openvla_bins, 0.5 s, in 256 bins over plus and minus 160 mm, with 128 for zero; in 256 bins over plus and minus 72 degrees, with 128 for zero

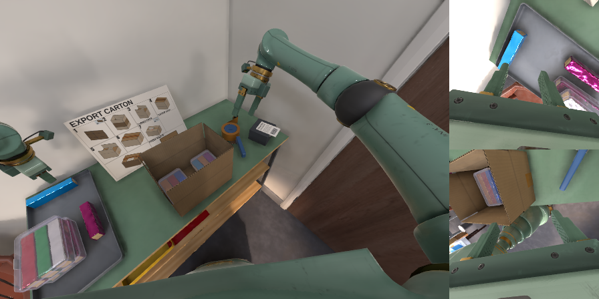R 71 -137 551, -34 79 52, 68 -18 72, 90. L -627 87 520, -33 56 76, 82 57 -6, 52. Base. Head -7 50. Camera 634, 0 -64 -77

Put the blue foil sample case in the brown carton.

128 128 128 128 128 128 208 60 172 166 128 143 156 119 128 128 128 128 128
